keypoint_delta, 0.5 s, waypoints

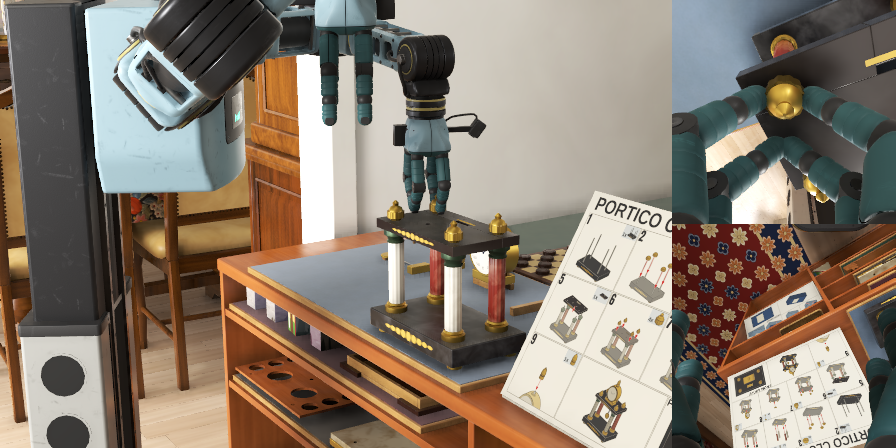R 8 179 1232, 0 100 0, 1 0 100, 112, tips 19 -66 131, 19 66 131, -19 66 131, -19 -66 131. L 128 397 1661, 0 100 0, 13 0 -99, 18, tips 19 17 130, 19 -17 130, -19 -5 129, -19 5 129. Base. Camera 603, -1 25 97, 100 2 0

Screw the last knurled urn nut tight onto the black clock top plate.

R499500500501500500501500500i500500500m500500500 L508500517476499527524499476t500481492i500529485m500523485r500477485 B500500500
